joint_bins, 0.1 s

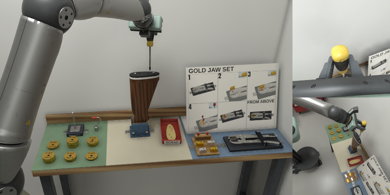R joints 52 25 18 84 31 22 134, 636 -402 471, 79 -24 -57, -29 -96 0, 33. Torso joints 576. Camera -435 -286 821, 86 -8 -51, -10 -100 -1

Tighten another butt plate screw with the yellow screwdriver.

138 132 140 124 133 141 108 0 128
